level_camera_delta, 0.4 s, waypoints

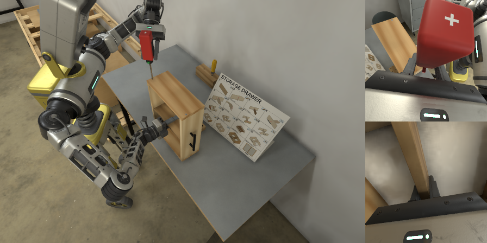R -34 811 619, 81 0 59, 0 -100 0, 15. L -137 508 709, -9 70 -71, -99 0 12, 42. Base. Camera 1001, 0 80 60, 100 0 0

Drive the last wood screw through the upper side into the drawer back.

R500500500500500500485 L501516500504502500460 B500500500
